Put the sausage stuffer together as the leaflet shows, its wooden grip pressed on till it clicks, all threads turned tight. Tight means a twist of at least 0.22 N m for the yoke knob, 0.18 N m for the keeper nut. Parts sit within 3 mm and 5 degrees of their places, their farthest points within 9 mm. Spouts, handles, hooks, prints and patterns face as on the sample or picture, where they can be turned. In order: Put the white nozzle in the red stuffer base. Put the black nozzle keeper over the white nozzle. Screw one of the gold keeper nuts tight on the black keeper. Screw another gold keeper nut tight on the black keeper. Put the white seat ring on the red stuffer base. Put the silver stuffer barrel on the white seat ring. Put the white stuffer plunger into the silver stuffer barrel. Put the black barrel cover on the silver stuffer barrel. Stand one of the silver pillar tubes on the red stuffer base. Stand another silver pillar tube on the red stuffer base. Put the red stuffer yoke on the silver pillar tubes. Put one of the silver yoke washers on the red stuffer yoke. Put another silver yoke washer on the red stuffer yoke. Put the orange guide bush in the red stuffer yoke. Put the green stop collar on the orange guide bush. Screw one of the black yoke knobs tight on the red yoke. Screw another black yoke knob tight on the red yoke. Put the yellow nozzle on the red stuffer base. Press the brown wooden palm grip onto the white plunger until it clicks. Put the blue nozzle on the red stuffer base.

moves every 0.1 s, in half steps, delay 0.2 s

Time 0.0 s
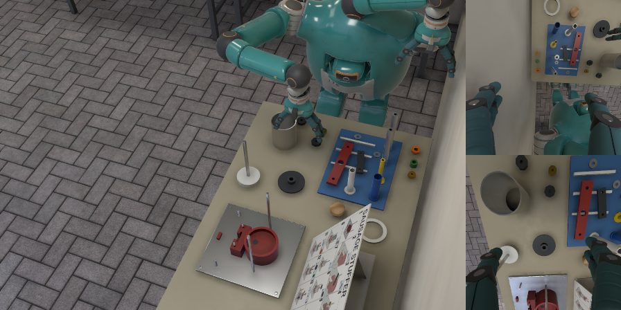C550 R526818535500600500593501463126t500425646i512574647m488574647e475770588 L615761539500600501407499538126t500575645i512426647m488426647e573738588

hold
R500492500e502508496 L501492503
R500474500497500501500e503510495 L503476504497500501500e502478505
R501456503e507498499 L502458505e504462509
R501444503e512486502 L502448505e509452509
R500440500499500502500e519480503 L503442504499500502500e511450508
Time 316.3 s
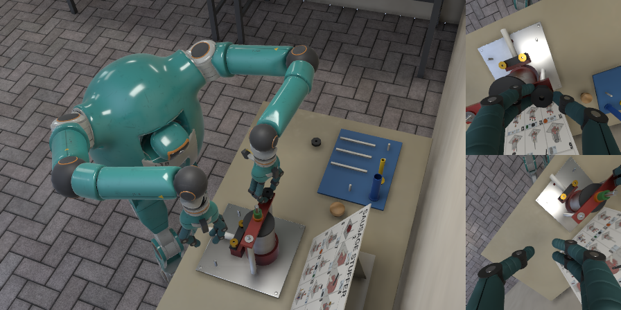C550 R461778415498600501592501538027t500478645i512522647m488521647e390731432 L498809471499600500573500568026t500521645i512478647m488477646e529750539

L502500496500618500500
L500500496500618500500
L498500495500618500500
L497500496500618500500t500492497i500508497m500508498
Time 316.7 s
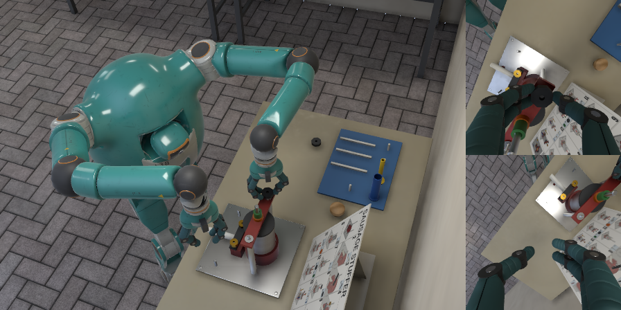C550 R461777416499600501592501538027t500478645i512522647m488521647e390730432 L499809471499600500600501498026t500521645i512478647m488477646e529752539

L496500495500618500500t500491497i500509497m500509498
L495500497500618500500t500490497
L495500497500618500500t500491497m500508498
L494500499500618500500t500490496m500509497e501504498
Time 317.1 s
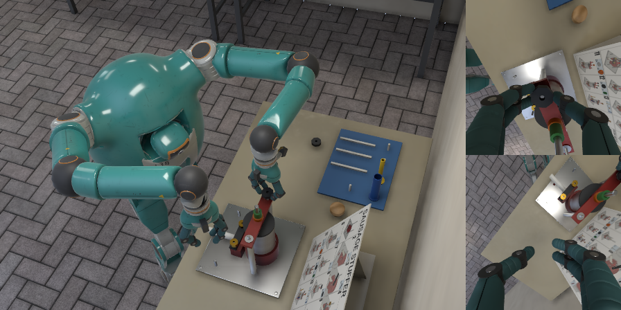C550 R461778416498600501592501538027t500478645i512522647m488521647e390730432 L498809470500600501561501421026t500521645i512479646m488477646e529755538

L491500500499618502500
L493500501499618502500
L492500503500618500500t500490497
L492500503500618500500
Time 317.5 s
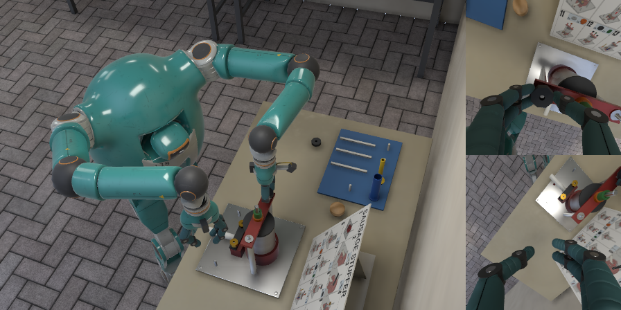C550 R461778415498600501592501538027t500478645i512522647m488521647e390731432 L498809470500600500478500403026t500521645i512479646m488478646e529756538

L493500505502618501500
L493500505502618501500
L495500506502618501500e501504503
L496500507500618500500e503502504
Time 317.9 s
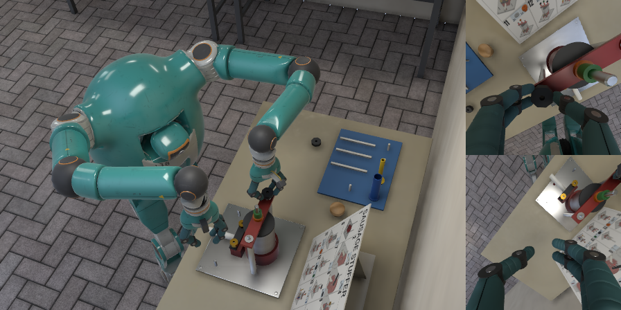C550 R461778415498600501592501538027t500478645i512522647m488521647e390731432 L498809470500600500410500456026t500521645i512479646m488478646e530759537

L496500507500618500500e503506504
L498500508502618501500e503508504
L501500507502618501500
L502500505502618501500
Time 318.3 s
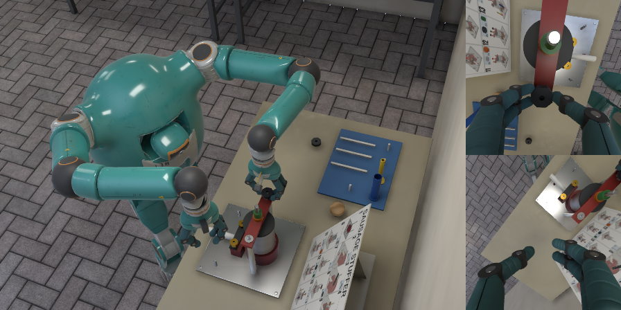C550 R461778415498600501592501538027t500478645i512522647m488521647e390731432 L498809471500600499409500541026t500521645i512478646m488477646e530760538

L502500505502618501500t500493498i500508498m500507498
L503500504500618500500t500498499i500503499m500502499
L503500504501608498500t500501500i500499500m500499500
L503500504501568498500t500502500i500498500m500498500
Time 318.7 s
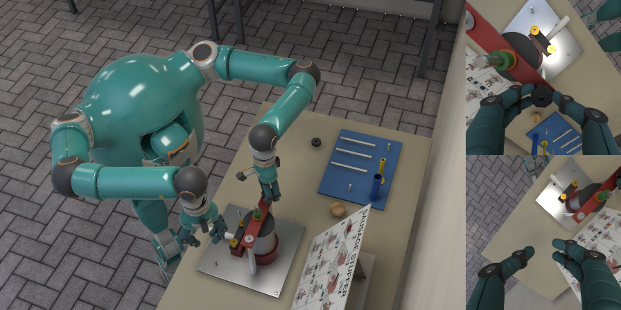C550 R461778415498600501592501538027t500478645i512522647m488521647e390731432 L498809471499600500475500597026t500521645i512478646m488477646e530762538

Lt500502500i500498500m500498500
Lt500502500
hold
L500502500500492500500
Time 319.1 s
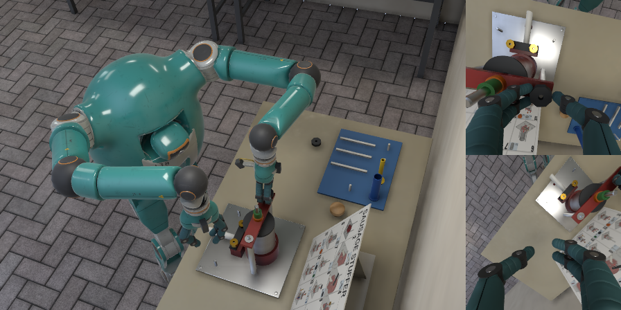C550 R461778415498600501592501538027t500478645i512522647m488521647e390731432 L498809471500600500526500596031t500523645i512475647m488474647e530763538

L497502501500452500500
L497500501500408500500
L497498501500388500500e499486502
L497500501500382500500m500501500
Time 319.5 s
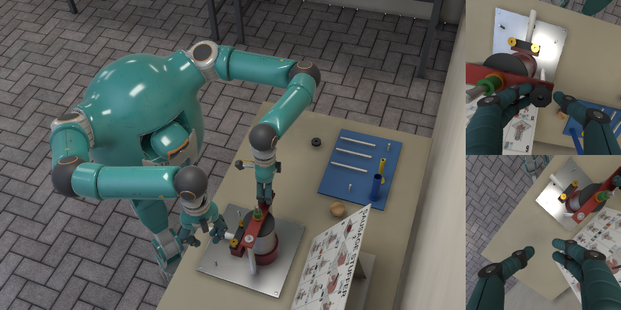C550 R461778415498600501592501538027t500478645i512522647m488521647e390731432 L498809472500600500511500599033t500524645i512474647m488473647e530763538

L496500498500382500500m500502500
L496500498500382500500
L498500499500382500500m500503500
L500500500500384500500i500501499
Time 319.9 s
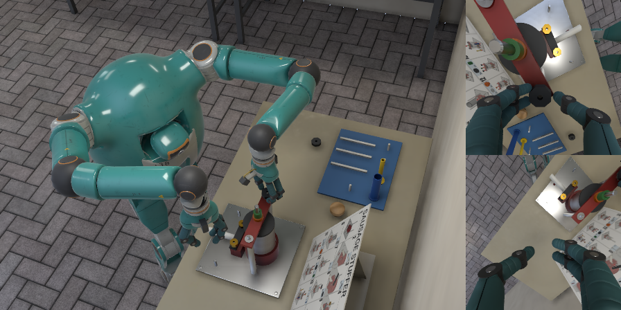C550 R461778415498600501592501538027t500478645i512522647m488521647e390730432 L497809471500600500432500573033t500524645i512474647m488473647e530761538

L500500500500384500500
L498500499500382500500i500502499e499486502
L497500496498382499500
L500500496498382499500m500499500
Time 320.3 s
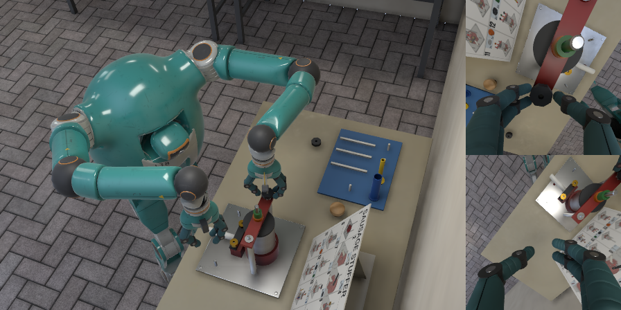C550 R461778415498600501592501538027t500478645i512522647m488521647e390731432 L497809471500600500400500494032t500524645i512474646m488475647e530760538

L501500498500382500500
L501500498500384500500
L501500498500384500500
L504500497500382500500i500500501
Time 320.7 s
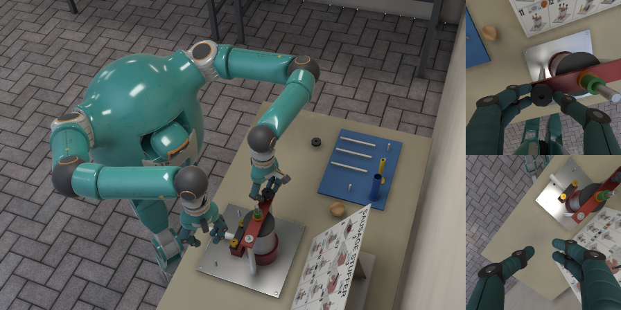C550 R461778415498600501592501538027t500478645i512522647m488521647e390731432 L497809470500600500442500418032t500524645i512475646m488475647e530757538

L505498498500382500500e498484504
L503498499500384500500
L502500501498384499500t500501500
L504502502500382500500
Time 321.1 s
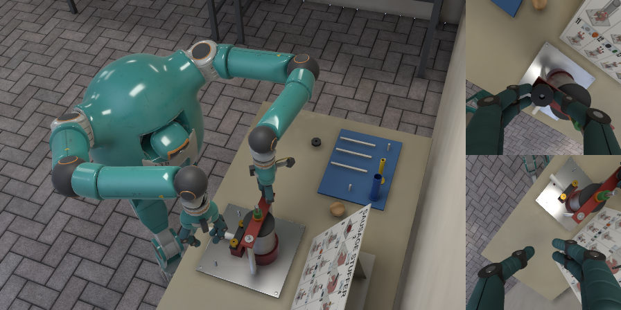C550 R461778415498600501592501538027t500478645i512522647m488521647e390730432 L498809470500600500527500404032t500524645i512475647m488475647e529755538

L504500502500382500500
L504500502500384500500t500501500
L503500504500384500500
L500500504500382500500t500497501i500505500m500504500e499482506
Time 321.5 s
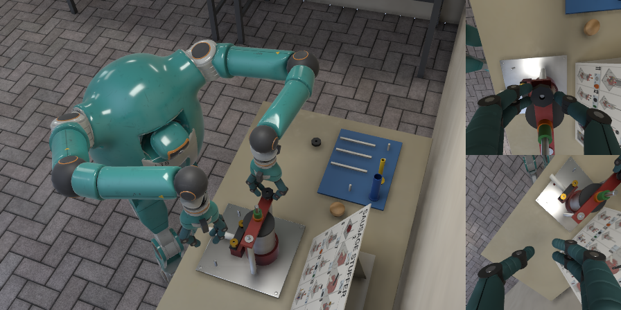C550 R461778415498600501592501538027t500478645i512522647m488521647e390730432 L498809470500600500592500460033t500525645i512475647m488475647e529753538

L498498504500382500500m500505500
L501498503500392500500t500496500i500500499m500505500
L502500501500432500500t500498499i500502499m500502499
L502500501500474500500t500494498i500505499m500506498
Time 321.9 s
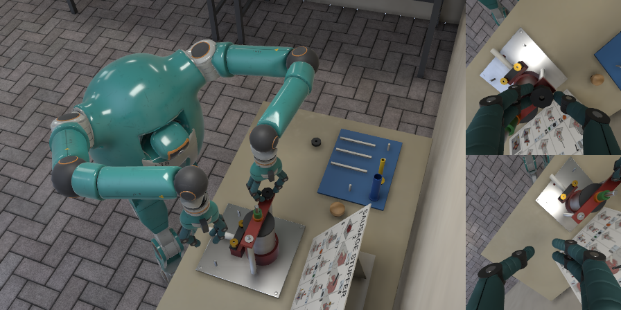C550 R461778415498600501592501538027t500478645i512522647m488521647e390731432 L498809471500600500589500545030t500524646i512477647m488476647e529750539

Lt500490497i500509498m500510497
Lt500489496i500510497m500511496
L503500499500508500500t500489496m500512496
L503500499500550500500m500512497
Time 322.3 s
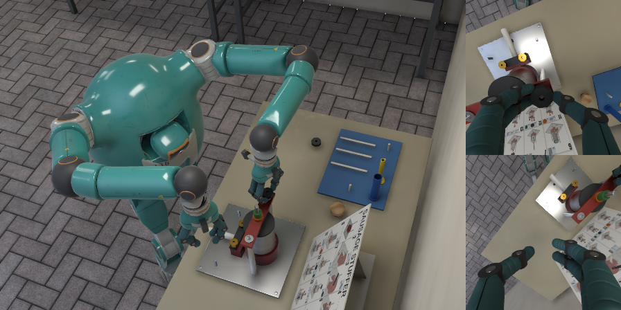C550 R461778415498600501592501538027t500478645i512522647m488521647e390731432 L498809471499600500571500570027t500522645i512478646m488477647e529750540

L504500497498594499500
L502500496500614500500
L500500496500618500500
L500500496500620500500
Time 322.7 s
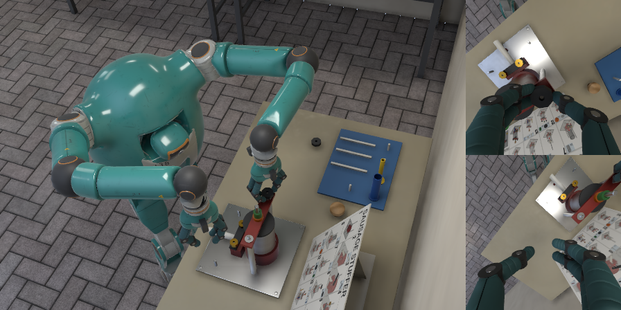C550 R461777415498600501592501538027t500478645i512522647m488521647e390730432 L498809471499600500591501541026t500521645i512479646m488477647e529751539

L498500495500618500500
L496500495500618500500e498504495
L496500495500618500500
L495500497500618500500
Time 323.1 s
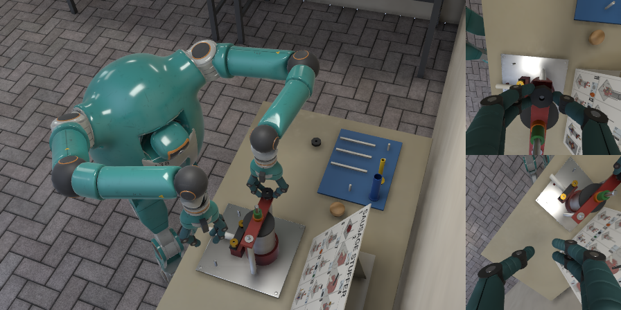C550 R461778416498600501592501538027t500478645i512522647m488521647e390730432 L499809470499600500589501455026t500521645i512479646m488477647e529754538

L492500498500616500500
L492500498500618500500
L491500500499618502500
L492500503499618502500
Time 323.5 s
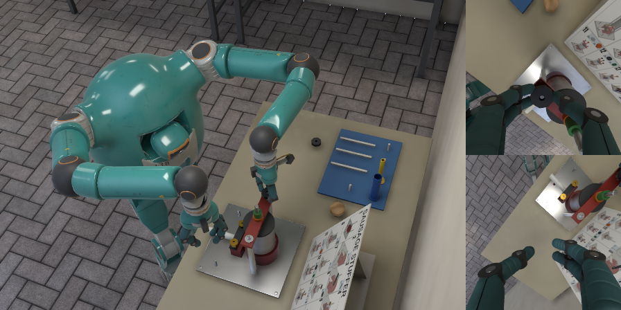C550 R461778415498600501592501538027t500478645i512522647m488521647e390730432 L498809470500600500522500402026t500521645i512479646m488478647e529756538

L492500503500620500500
L491500504500618500500e501502498
L493500505502618501500
L493500505502618501500
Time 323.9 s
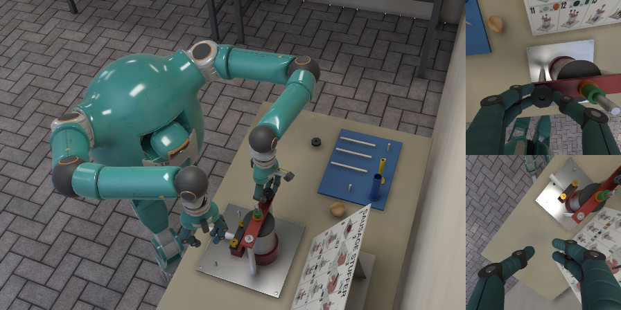C550 R461778415498600501592501538027t500478645i512522647m488521647e390730432 L498809470500600500438500422026t500521645i512479646m488478647e530758538

L495500506500618500500
L495500509500618500500
L496500507502618501500
L498502508502618501500
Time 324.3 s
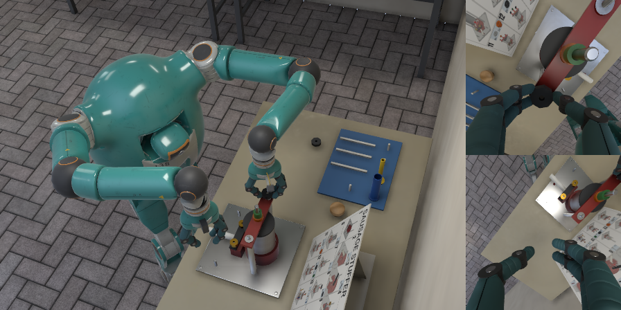C550 R461778415498600501592501538027t500478645i512522647m488521647e390731432 L498809470500600499400500498026t500521645i512479646m488477647e530759538

L501500507502618501500
L501500507503618499500e501502503
L502502505501618498500t500492497i500507498m500509497
L503500504500618500500t500497499i500502499m500503499
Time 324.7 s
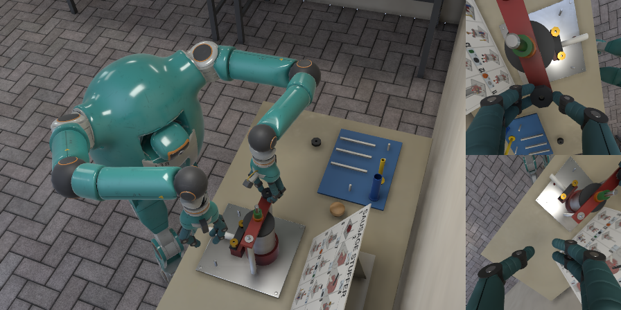C550 R461778415498600501592501538027t500478645i512522647m488521647e390731432 L498809471499600500436500576026t500521645i512479646m488477647e530762538

L503500504502610501500t500501500i500499500m500499500
L504502502502570501500t500502500i500498500m500498500
Lt500503500i500498500m500498500
L499500502
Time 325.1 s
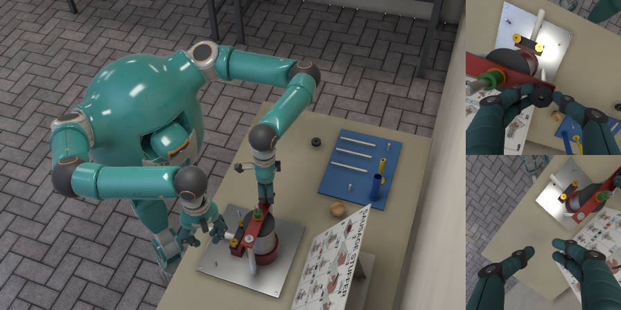C550 R461778415498600501592501538027t500478645i512522647m488521647e390731432 L498809471500600500516500599028t500522645i512477646m488476647e530763538

L499500502
L500500500500492500500
L497500501500452500500
L497500501500408500500
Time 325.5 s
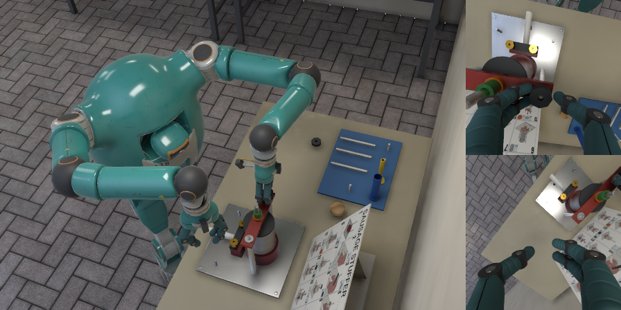C550 R461778415498600501592501538027t500478645i512522647m488521647e390731432 L498809471499600500527500596033t500525645i512475646m488474647e531763538

L497500501500388500500e499488502
L497500501500382500500
L498500499500382500500
L498500499500382500500
